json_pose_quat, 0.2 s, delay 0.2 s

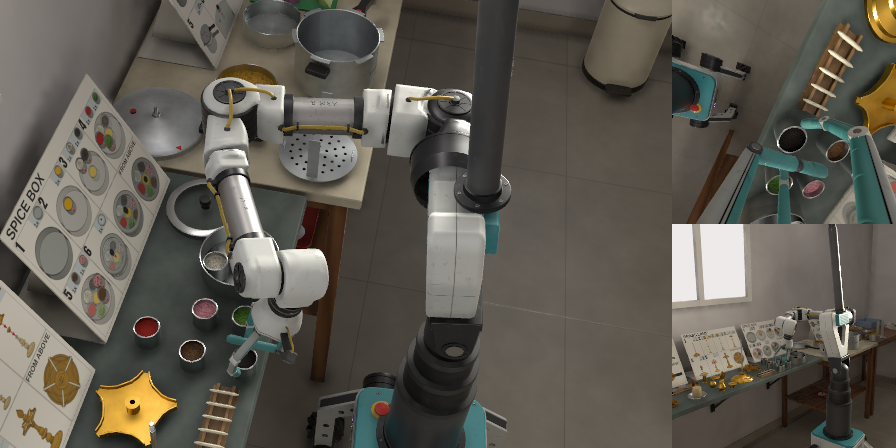R 362 123 38, 25 -4 -97, 95 -16 26, 70, tips 0 53 155, 31 18 199, -30 18 199. Camera 246 1029 1479, 0 -66 -76, -99 -9 8
{"arm": {"position": [0.362, 0.123, 0.038], "rotation": [0.098, 0.757, 0.641, 0.084], "gripper": 0.070, "thumb": [0.000, 0.053, 0.155], "index": [0.031, 0.018, 0.199], "middle": [-0.030, 0.018, 0.199]}}

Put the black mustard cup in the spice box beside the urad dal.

{"arm": {"position": [0.362, 0.123, 0.036], "rotation": [0.098, 0.756, 0.641, 0.084], "gripper": 0.066, "thumb": [0.000, 0.054, 0.154], "index": [0.025, 0.015, 0.199], "middle": [-0.025, 0.015, 0.199]}}
